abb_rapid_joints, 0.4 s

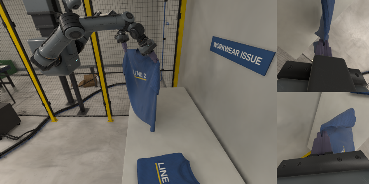R joints 127 19 -126 65 -58 19 20, 731 -201 1465, 54 3 -84, -72 -51 -48, 3. L joints 139 35 -116 104 -62 34 111, 506 124 1467, 19 -28 -94, -81 -58 0, 3. Torso joints 663. Base. Camera 644 -1037 1713, -4 87 -49, 100 2 -5
T_ROB_R: MoveAbsJ [126.8,19.0,-126.1,65.4,-57.8,18.6,19.7], vmax, fine, tool0;
T_ROB_R: g_MoveTo 2.6;
T_ROB_L: MoveAbsJ [138.9,35.0,-116.2,104.4,-62.0,33.7,111.4], vmax, fine, tool0;
T_ROB_L: g_MoveTo 2.6;
Set_torso [662.6];
Set_base [0.0,0.0,0.0];

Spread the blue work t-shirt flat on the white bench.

T_ROB_R: MoveAbsJ [118.3,17.6,-125.5,50.5,-46.4,13.4,8.1], vmax, fine, tool0;
T_ROB_R: g_MoveTo 0.0;
T_ROB_L: MoveAbsJ [134.4,22.3,-113.2,94.1,-61.8,30.9,123.6], vmax, fine, tool0;
T_ROB_L: g_MoveTo 0.4;
